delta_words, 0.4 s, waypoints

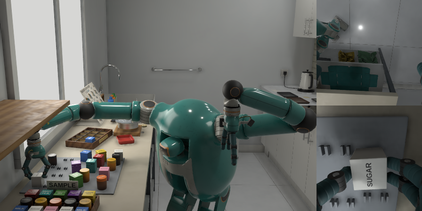R -552 664 1445, 2 100 0, -100 2 -3, 41, tips 0 -29 145, 12 29 146, -12 29 146. L 263 450 1173, 0 100 0, -1 0 -100, 126, tips 0 75 145, 12 -74 147, -12 -74 147. Base. Camera 722, 0 23 97, 100 0 0

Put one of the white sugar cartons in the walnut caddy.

R up 30 tipleft 1 close 15t500508498i500494499m500493498 L right 0 tipaway 0 B500500500
